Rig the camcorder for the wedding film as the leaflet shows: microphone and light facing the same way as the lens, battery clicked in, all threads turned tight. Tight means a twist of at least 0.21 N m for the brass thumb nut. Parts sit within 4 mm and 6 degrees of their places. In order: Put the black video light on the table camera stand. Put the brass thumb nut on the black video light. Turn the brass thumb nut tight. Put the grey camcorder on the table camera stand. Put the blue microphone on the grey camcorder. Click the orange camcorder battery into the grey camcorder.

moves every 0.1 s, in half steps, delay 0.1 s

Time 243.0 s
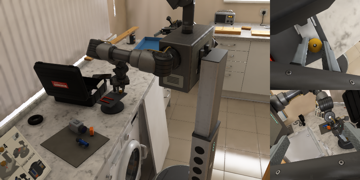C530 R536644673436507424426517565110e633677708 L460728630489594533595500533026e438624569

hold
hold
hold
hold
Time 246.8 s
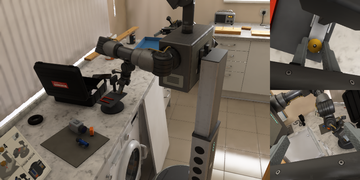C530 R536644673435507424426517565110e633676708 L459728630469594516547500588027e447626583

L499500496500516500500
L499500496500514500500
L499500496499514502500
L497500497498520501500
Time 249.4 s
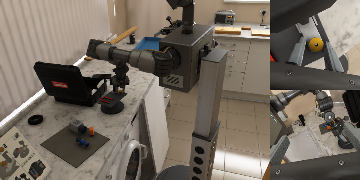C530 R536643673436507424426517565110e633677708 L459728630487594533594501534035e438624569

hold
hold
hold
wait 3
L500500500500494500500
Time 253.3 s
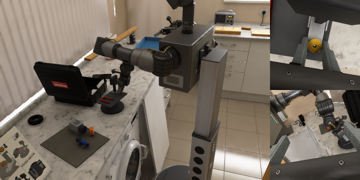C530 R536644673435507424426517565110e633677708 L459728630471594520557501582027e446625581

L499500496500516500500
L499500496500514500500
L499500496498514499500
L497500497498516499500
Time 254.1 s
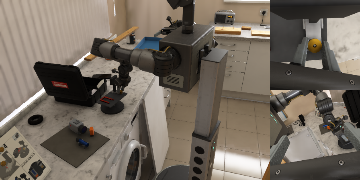C530 R537644673435507424426517565110e633677708 L460728630478594528579500562027e441624574

hold
hold
L498500499
hold
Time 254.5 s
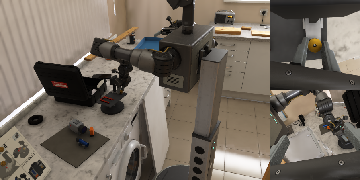C530 R537643673436507424426517565110e633677708 L460728630477594526574500567026e443625576

hold
L499502498500508500500
L499506498499518502500
L499506498499524502500
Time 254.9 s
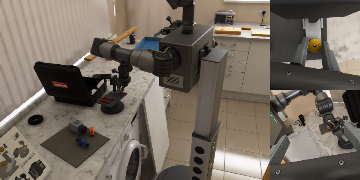C530 R537643673436507424426517565110e633677708 L460728630477594527576500565027e442625575

L499506498498524501500
L499506498498516499500
hold
hold
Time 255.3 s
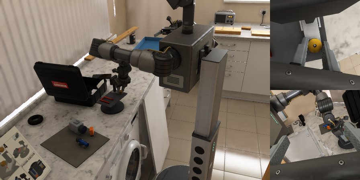C530 R537643673435507424426517565110e633677708 L460728630480593529583500555027e441625573

L498500499500500500500
hold
hold
hold
L500500500
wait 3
L500500500500500500510
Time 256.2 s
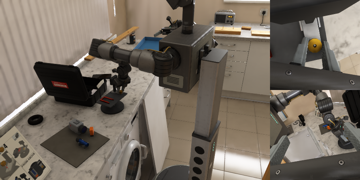C530 R536643673436507424426517565110e633677708 L460728630480594529583500555027e441625573

L500500500500500500509
hold
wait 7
L499500498500498500500
L499502498498490499500
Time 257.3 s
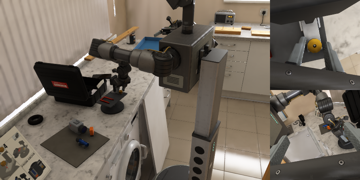C530 R536643673436507424426517565110e633677708 L460728630480594529583500555036e441625574

L499504498498478499500
L499504498500464500500
L501502498500448500500
L500500500500434500500
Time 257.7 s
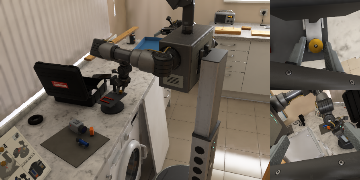C530 R536643673436507424426517565110e633677708 L459729630475594525571500571036e444626578

L500498500499426502500
Re500500500 L500498500499422502500e539508553
L501500498500426500500
L501500498500436500500e533504538
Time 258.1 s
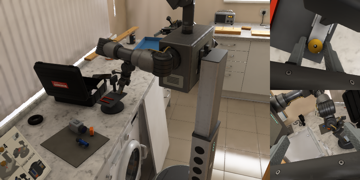C530 R536643673436507424426517565110e633677708 L459729630466594509526500597036e451628588

L501500498500448500500e533490536
L498498499500468500500
hold
L501500498
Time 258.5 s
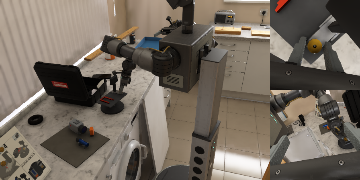C530 R536644673436507424426517565110e633676708 L459729630465594498494500600036e455627592

hold
hold
L500500500500500500484
hold
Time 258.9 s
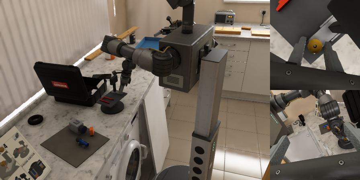C530 R536643673436507424426517565110e633676708 L459729630465594498495500600036e455627592

hold
hold
hold
hold
hold
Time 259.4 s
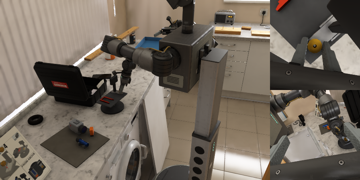C530 R536643673436507424426517565110e633676708 L459729630465594498495500600027e455627592

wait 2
L500500500500506500490
L500500500500514500500
L500500500500520500500
L500500500500522500500
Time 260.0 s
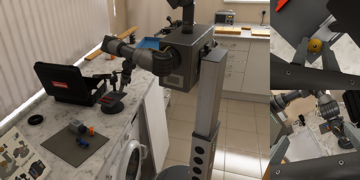C530 R536643673436507424426517565110e633676708 L459729630465594500500500600027e454627592

L498500499500518500500
L498500499500514500500
L501500498500510500500
L501500498500508500500
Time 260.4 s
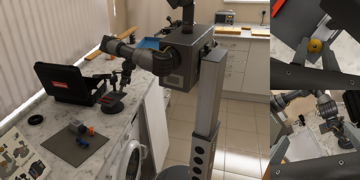C530 R536643673436507424426517565110e633676708 L459729630466594504511500599027e453626590

L501500498500506500500
L501500498500506500500
L501500498500510500500
L500500500500516500500
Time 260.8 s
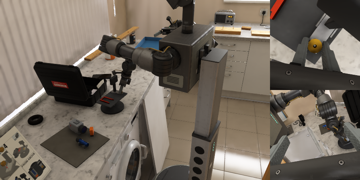C530 R536644673435507424426517565110e633676708 L459729630466594506516500599027e452626590

L498500499500520500500
L500500500500520500500
L501500498500522500500
L500500500500500500500
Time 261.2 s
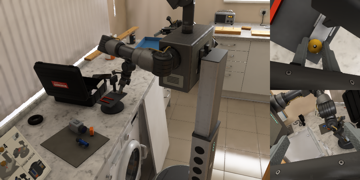C530 R536643673436507424426517565110e633676708 L459729630466594510528500596027e451625588

hold
hold
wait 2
L501500498500506500500
L502500499500514500500
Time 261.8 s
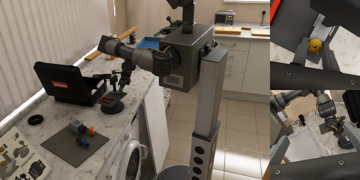C530 R536643673436507424426517565110e633676708 L459729630466594510528500596026e451625588

L502500499498522499500
L501500498498524499500
L501500498500518500500
hold
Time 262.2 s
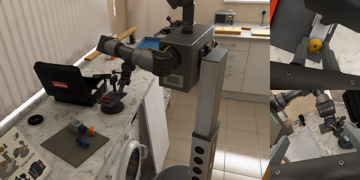C530 R536643673436507424426517565110e633676708 L459729630468594514539500592027e449625586

hold
L501500498498502499510
L501500498498502499509
hold
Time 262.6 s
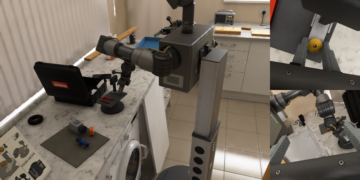C530 R536644673436507424426517565110e633676708 L459729630468594514541500591036e449625586

hold
hold
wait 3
L505478497
L510456494500500500540
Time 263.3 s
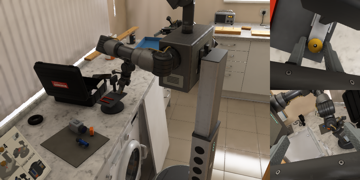C530 R536644673436507424426517565110e633676708 L460728630468594514541501591036e449624586

L517428490500500500540
L520412481500500500540e505422489
L514410452500500500533
L499426421
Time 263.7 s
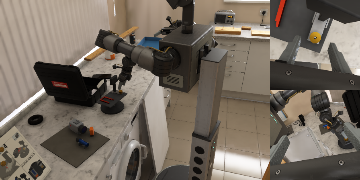C530 R536643673436507424426517565110e633676708 L463713627468594514542500591070e449610583

L483446398
L467464389
L454480389
L445488393497500497500e453486381
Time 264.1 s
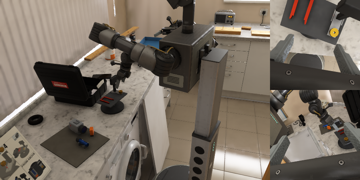C530 R536643673436507424426517565110e633676708 L459703606468594514542500591081e441602564

L438496395494504492500e455494358
L433502400489506487500e459508343
L425508406486508482500e468518339
L419514413487508480500
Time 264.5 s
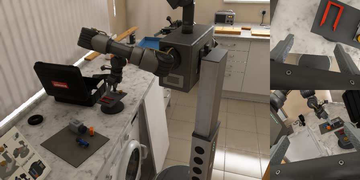C530 R537644673435507424426517565110e633677708 L446702585475596510545502590081e432603533

L414518422487510480500
L410522427485512479500
L406526436486512477500
L404532444486512477500e495538474
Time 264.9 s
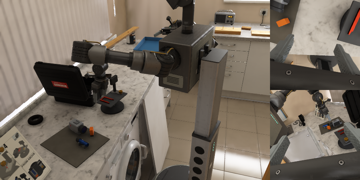C530 R536643672435507424426517565110e633676708 L428706569491600502551503586081e431609513

L401538451488512478500e491542502
L402544456489510480500e489538532
L406550465490508483500e488538557
L416554474492508485500e488556565
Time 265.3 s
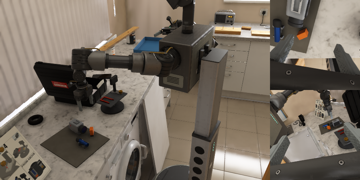C530 R536643673435507424426517565110e633676708 L408714559507600494558501582081e429617518

L436556484494506490500
L457556490495504495500
L474550495
L488538499
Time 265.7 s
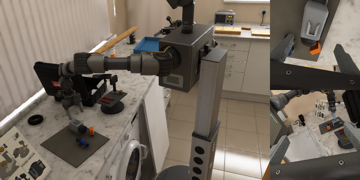C530 R536644673435507424426517565110e633676708 L395726555514598490561499579081e428628529

L498520499
hold
L500500500
hold
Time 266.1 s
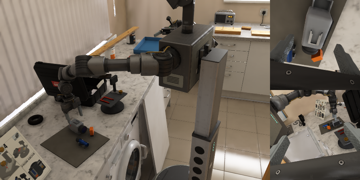C530 R536643673436507424426517565110e633676708 L395730555514599490561500579081e428630530

L500502500
L497516503500502500500
L496532505
L499544502e501544511
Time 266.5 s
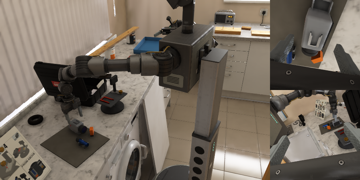C530 R536643673435507424426517565110e633676708 L394733556514599490562500579081e428632532

L502550499e503554503
L504552495e503548505
L504548495
L505538497
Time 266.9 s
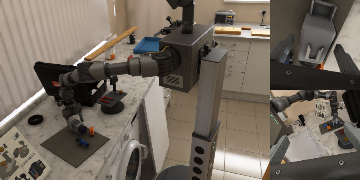C530 R536643673435507424426517565110e633676708 L395743555514598490562500579081e429642533

L504526499500500500465
L502514501
hold
hold
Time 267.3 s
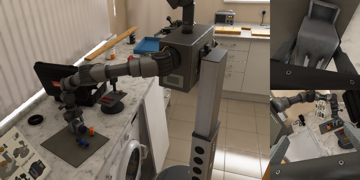C530 R536643673436507424426517565110e633676708 L395747555514598490562500579057e429644534

hold
hold
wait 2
L501496498
L501478498
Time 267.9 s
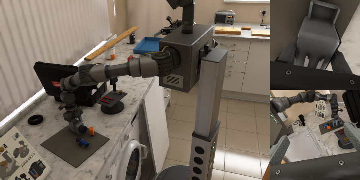C530 R536644673436507424426517565110e633676708 L395747555514598489562500579057e429644534

L500454500499498502500
L503426503499486504500
L509410505498472506500
L517416507498456508500
